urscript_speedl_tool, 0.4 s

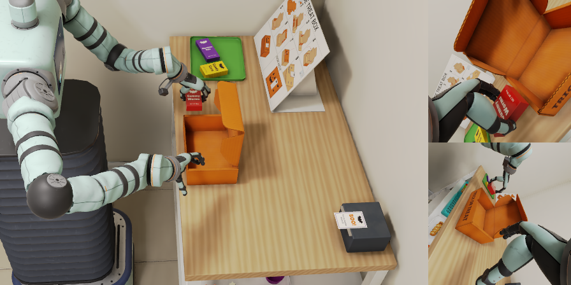R 11 1179 957, 43 90 4, 37 -22 90, 81, tips 12 -10 103, 18 89 104, 4 90 106. L 9 1214 1309, -1 98 21, -100 0 -6, 46, tips 12 -10 104, 18 -68 106, 3 -68 105. Base. Camera 2190, 4 73 68, 100 -6 0

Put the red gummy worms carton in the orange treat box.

speedl(in_tool([-0.001, -0.001, 0.000, 0.00, 0.00, 0.00]), a=5) # right
rq_move(0) # right
set_thumb([0.000, 0.000, 0.000]) # right
set_index([0.000, 0.000, 0.000]) # right
set_middle([0.000, 0.000, 0.000]) # right
speedl(in_tool([0.256, -0.015, -0.038, 0.00, -0.01, -0.03]), a=5) # left
rq_move(157) # left
set_thumb([0.000, 0.000, 0.000]) # left
set_index([0.000, 0.000, 0.000]) # left
set_middle([0.000, 0.000, 0.000]) # left
set_base([0.000, 0.000, 0.000])
